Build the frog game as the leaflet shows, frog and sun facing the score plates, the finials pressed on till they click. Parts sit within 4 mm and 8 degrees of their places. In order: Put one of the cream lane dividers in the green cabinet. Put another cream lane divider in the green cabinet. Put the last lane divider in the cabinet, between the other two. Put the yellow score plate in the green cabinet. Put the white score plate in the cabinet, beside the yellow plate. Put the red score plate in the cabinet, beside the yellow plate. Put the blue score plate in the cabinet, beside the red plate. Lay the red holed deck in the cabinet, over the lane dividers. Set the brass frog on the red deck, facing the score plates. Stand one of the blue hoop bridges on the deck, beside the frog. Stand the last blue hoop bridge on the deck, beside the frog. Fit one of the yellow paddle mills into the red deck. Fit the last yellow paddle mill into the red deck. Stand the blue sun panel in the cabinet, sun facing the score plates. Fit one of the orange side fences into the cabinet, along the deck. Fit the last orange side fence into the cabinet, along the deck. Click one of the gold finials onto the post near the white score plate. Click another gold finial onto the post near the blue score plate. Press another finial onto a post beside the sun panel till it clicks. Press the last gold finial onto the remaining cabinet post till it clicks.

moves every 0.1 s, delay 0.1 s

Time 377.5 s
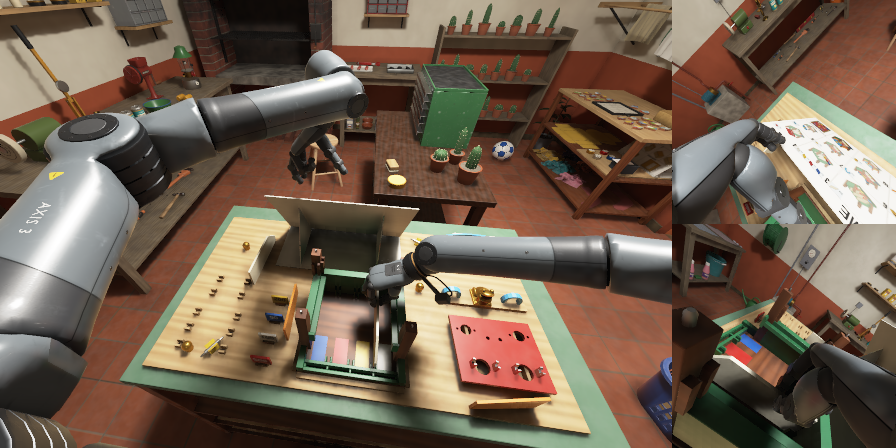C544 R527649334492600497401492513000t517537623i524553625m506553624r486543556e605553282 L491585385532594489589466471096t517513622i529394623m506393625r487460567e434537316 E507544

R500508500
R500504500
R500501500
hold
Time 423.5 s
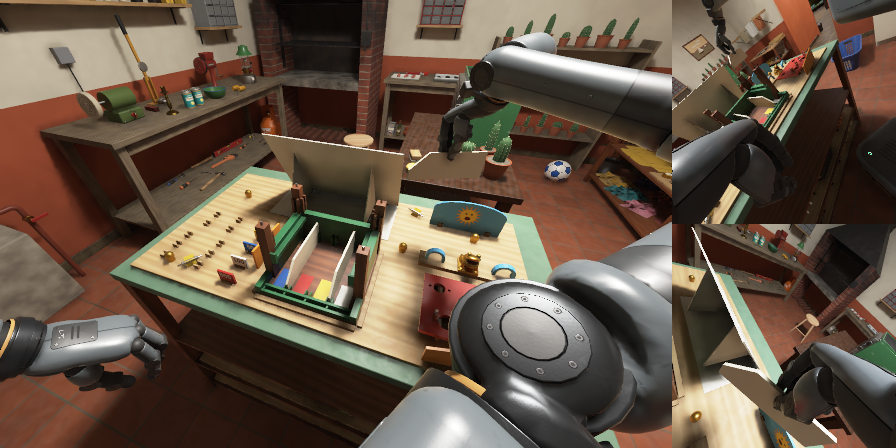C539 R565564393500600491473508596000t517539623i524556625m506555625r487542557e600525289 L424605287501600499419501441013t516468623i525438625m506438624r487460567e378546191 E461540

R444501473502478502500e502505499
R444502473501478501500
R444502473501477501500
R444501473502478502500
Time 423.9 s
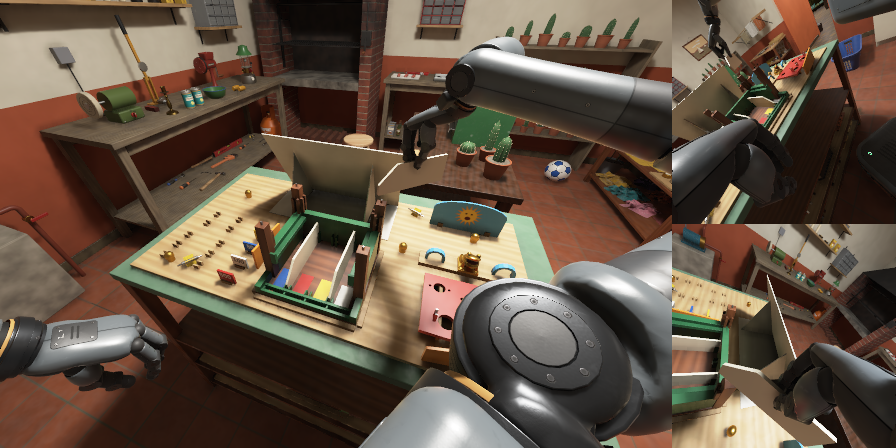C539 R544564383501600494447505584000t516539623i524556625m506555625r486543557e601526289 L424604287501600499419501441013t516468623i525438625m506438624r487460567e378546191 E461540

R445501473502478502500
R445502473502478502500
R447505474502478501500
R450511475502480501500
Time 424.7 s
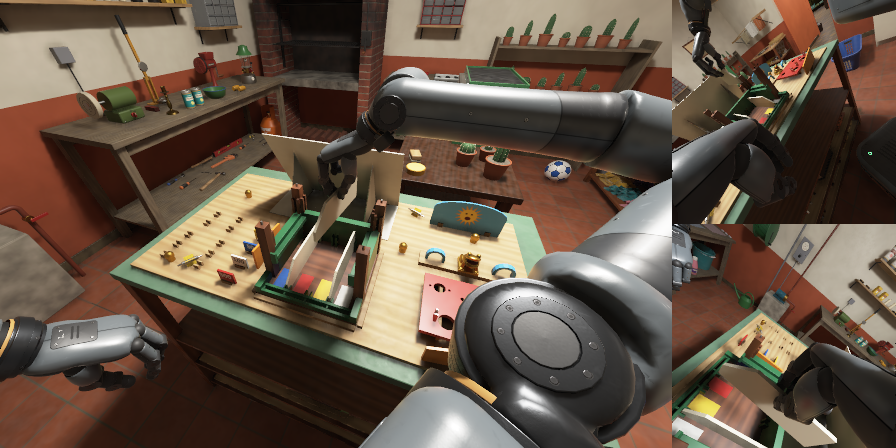C539 R497575362499600501407499536000t516539623i524556625m506555625r486543557e594526304 L424604287501600499419501441013t516468623i525438625m506438624r487460567e379546191 E461540

R485543492501494501500
R491544495500496501500
R496541498
R499535499
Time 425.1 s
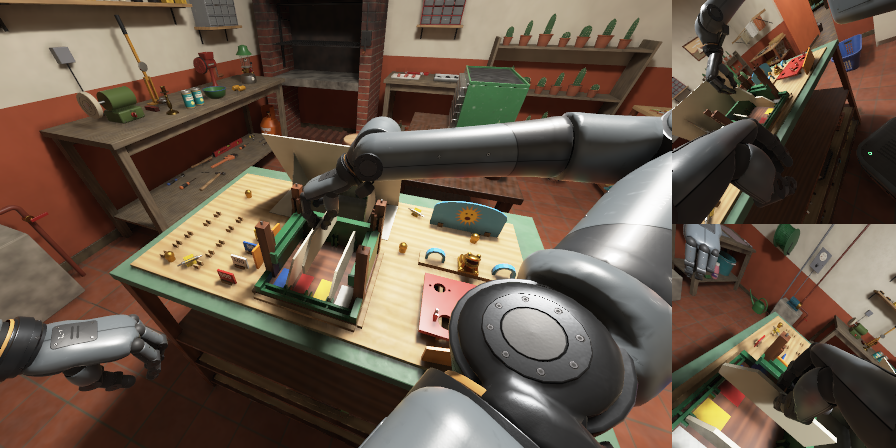C539 R491593359499600501404498528000t516539623i524556625m506555625r486543557e591527310 L424604287501600499419501441013t516468623i525438625m506438624r487460567e378546191 E461540

R500520499
R500506500
hold
hold
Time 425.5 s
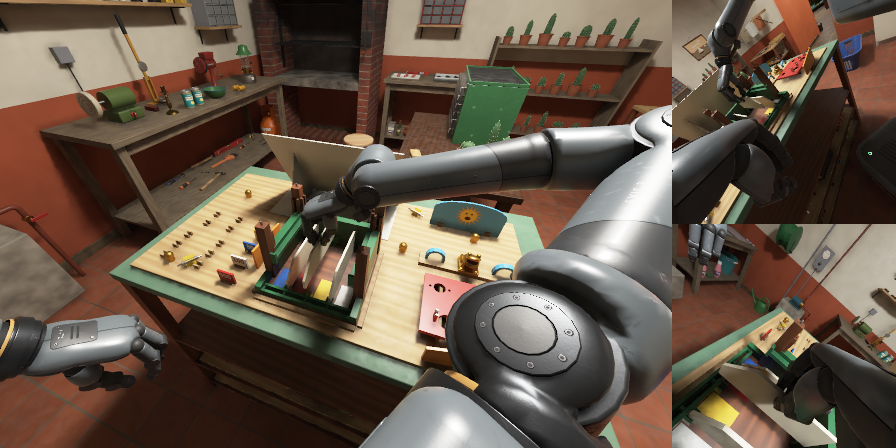C539 R491601359499600501404498528000t516539623i524556625m506555625r486543557e590527311 L424604287501600499419501441013t516468623i525438625m506438624r487460567e378546191 E461540

hold
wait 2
R501502502501500500500
R502504505
R502506507501500500500
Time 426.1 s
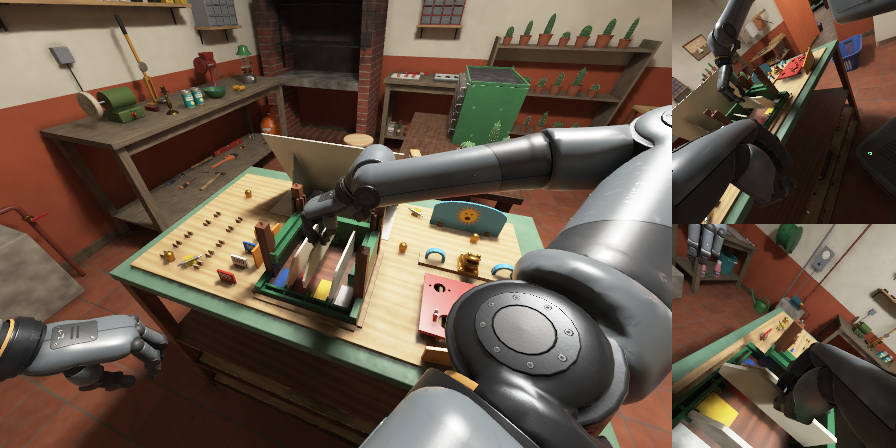C539 R491601360499600502404498528000t516539623i524556625m506555625r486543557e590527311 L424604287501600499419501441013t516468623i525438625m506438624r487460567e378546191 E461540

R502506507
R501508504
R501510501
R500512500
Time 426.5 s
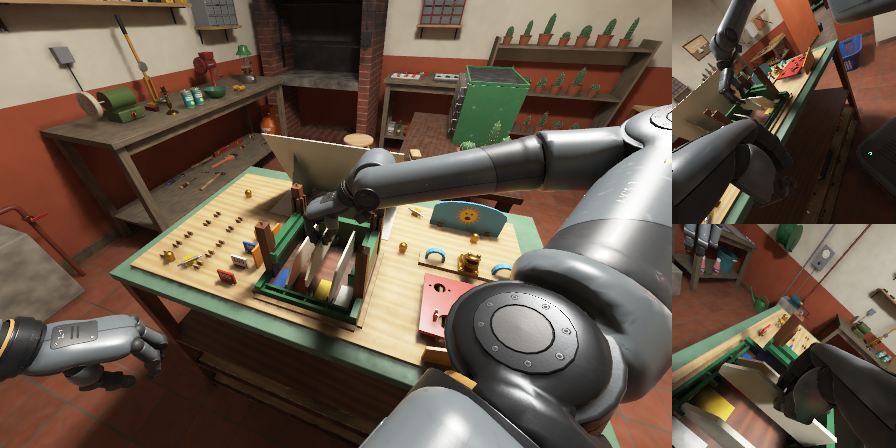C540 R492605362499600503404498528000t516539623i524556625m506555625r486543557e589528313 L424604287501600499419501441013t516468623i525438625m506438624r487460567e378546191 E461540

R500514499
R500516500t502526489
R500515500
R500512500
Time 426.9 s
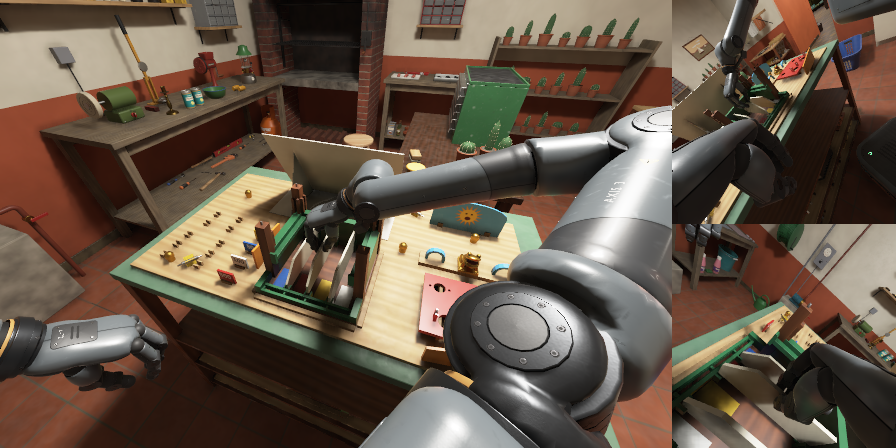C539 R492611362499600503404498528000t516539623i524556625m506555625r486543557e588529315 L424604287501600499419501441013t516468623i525438625m506438624r487460567e378546191 E461540

R500508499
R500504499
hold
R500500500
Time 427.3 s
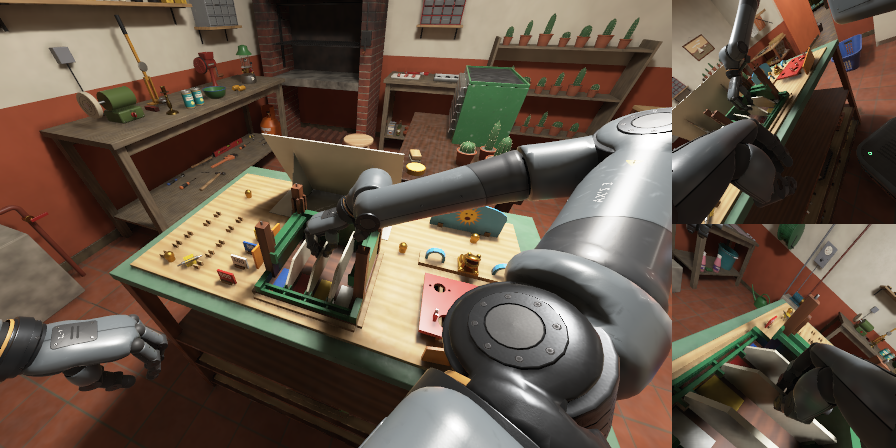C539 R492614362499600503404498528000t516539623i524556625m506555625r486543557e588530315 L424604287501600499419501441013t516468623i525438625m506438624r487460567e378546191 E461540

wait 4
Rt501513495i499492497m500493497
Rt499500500i500499500m500499500
Rt500499500i500501500m500501500
Rt500499500i500502500m500502500
Rt500499499i500502499m500502499
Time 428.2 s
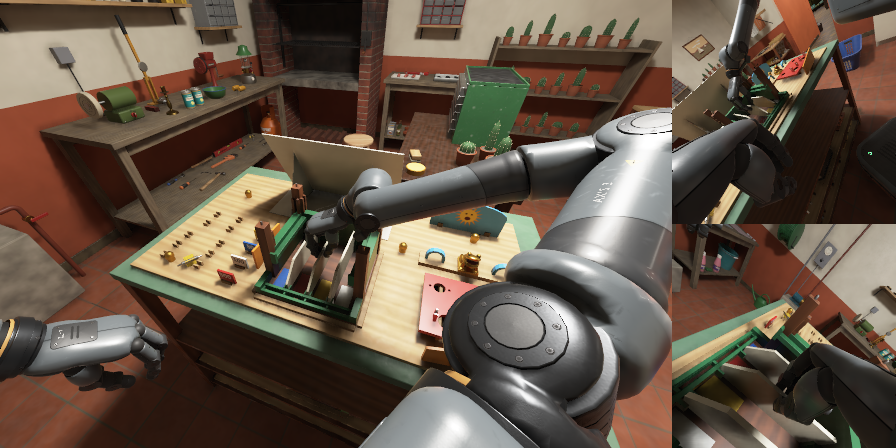C539 R492614362499600503404498528004t516536624i524558625m506556625r486543557e588530315 L424604287501600499419501441013t516468623i525438625m506438624r487460567e378546191 E461540

Rt500498500i500503500m500503500
Rt500495500i500505500m500505500r500499504
Rt501496500i500503500m500504500r500499505
Ri500501500r500499505
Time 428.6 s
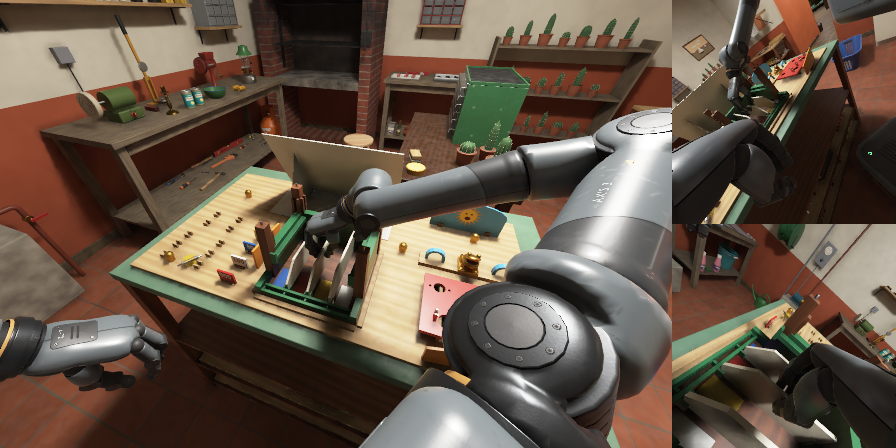C539 R492614362499600503404498528012t516533624i525562625m506561625r487542560e588530315 L424604287501600499419501441013t516468623i525438625m506438624r487460567e378546191 E461540

Rr500499505
R500492500r500499504
R500479500r500499504
R500464500
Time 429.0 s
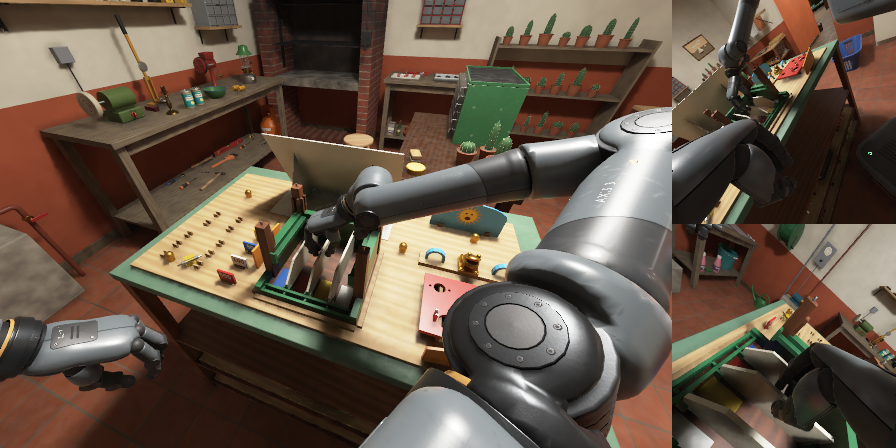C540 R492610362499600503404498528013t517532623i525562625m506562625r487541565e588529314 L424604287501600499419501441013t516468623i525438625m506438624r487460567e378546191 E461540

R500452499
R500446499
R500444500
R500449500e505500494
